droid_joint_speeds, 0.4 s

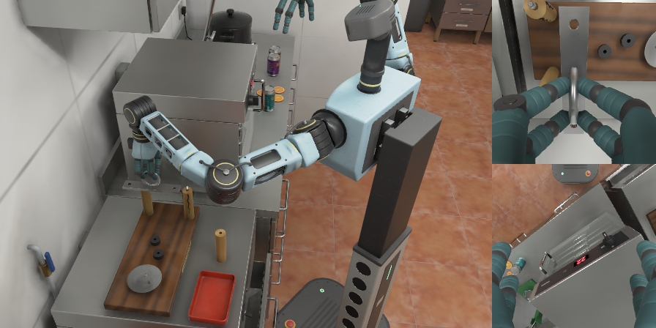R joints 157 4 -111 57 -25 115 146, 349 -13 594, 0 0 -100, 0 100 0, 112, tips 19 -66 131, 19 66 131, -19 66 131, -19 -66 131. L joints 56 77 -36 83 -100 109 126, 439 525 259, 0 0 -100, -57 82 0, 3, tips 18 9 131, 19 -10 131, -19 -10 131, -19 9 131. Torso joints 864. Base. Camera -480 1130 1178, 51 -58 -64, -74 -67 1

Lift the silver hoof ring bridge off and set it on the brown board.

[0.00, 0.00, 0.00, 0.00, 0.00, 0.00, 0.00, 0.00, 0.000, 0.000, 0.000, 0.000, 0.000, 0.000, 0.000, 0.000, 0.000, 0.000, 0.000, 0.000, -0.45, 0.10, -0.15, -0.04, 0.11, -0.60, -0.08, 1.00, 0.000, 0.000, 0.000, 0.000, 0.000, 0.000, 0.000, 0.000, 0.000, 0.000, 0.000, 0.000, 0.000, 0.000, 0.000, 0.000]
